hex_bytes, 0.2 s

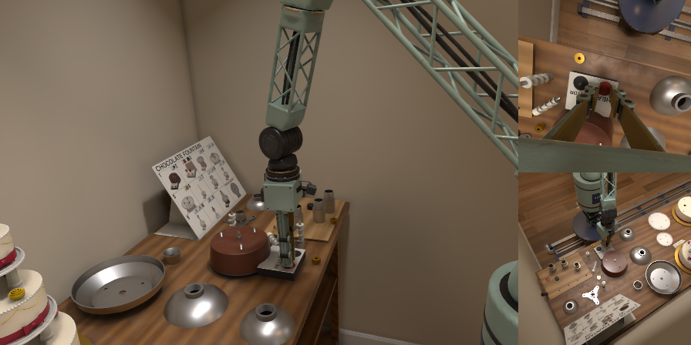R 37 598 974, 0 100 0, -28 0 -96, 26. Camera 665, -2 33 94, 100 7 0

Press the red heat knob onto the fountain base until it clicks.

8017FE800800800801EA6
